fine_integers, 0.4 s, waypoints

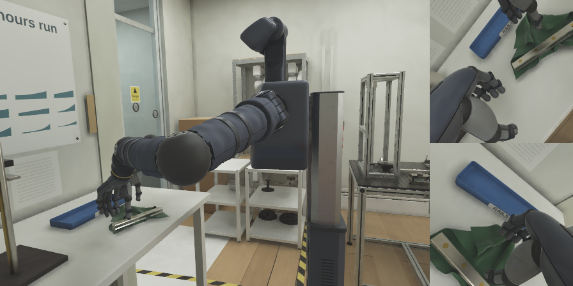R 576 96 89, -1 1 -100, 98 -17 -1, 60, tips 15 9 125, 21 84 125, 4 84 125, -12 85 122, -27 87 109. L 490 277 104, -6 3 -100, -90 43 6, 54, tips 15 -12 125, 21 -81 125, 4 -81 125, -13 -82 122, -28 -84 109. Base. Camera 1 976 421, 26 -95 -14, -97 -26 -4
57602,9588,8870,-23969,-20129,-15,6018,1468,917,12457,2087,8425,12548,382,8444,12523,-1238,8451,12193,-2737,8682,10929,48967,27727,10440,16496,-26306,-834,5422,1512,-1197,12480,2118,-8122,12547,437,-8117,12543,-1291,-8212,12200,-2757,-8392,10918,0,0,0

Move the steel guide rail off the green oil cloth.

54457,11594,6906,-24809,-19225,12,6012,1458,859,12443,2091,8438,12548,387,8484,12512,-1256,8436,12159,-2756,8659,10911,48962,27731,10444,16497,-26308,-830,5383,1544,-1126,12406,2122,-8126,12545,444,-8085,12539,-1290,-8216,12196,-2730,-8324,10912,2,1,-2
